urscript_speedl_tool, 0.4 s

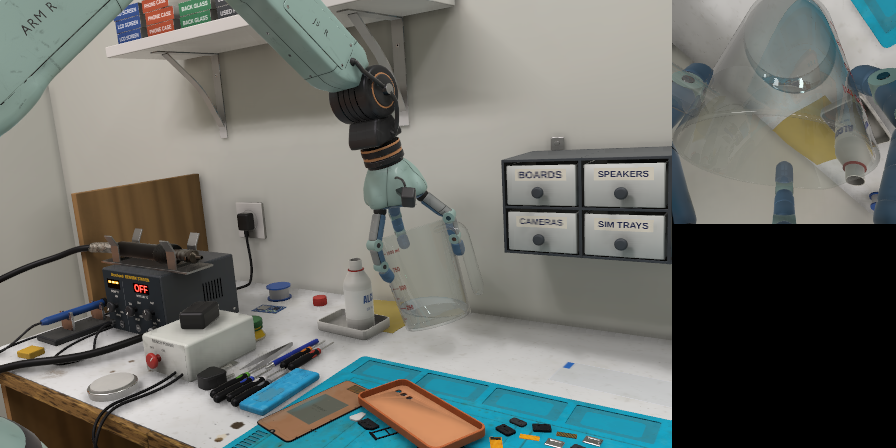R 103 215 881, 25 96 13, -90 18 39, 115, tips 0 -66 148, 54 30 147, -59 35 148. Camera 1147, -2 18 98, 100 9 0

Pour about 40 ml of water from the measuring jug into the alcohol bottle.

speedl(in_tool([-0.042, 0.034, -0.028, 0.47, 0.13, -0.47]), a=5)
rq_move(75)
set_thumb([0.000, 0.000, 0.000])
set_index([0.000, 0.000, 0.000])
set_middle([-0.003, 0.000, 0.000])
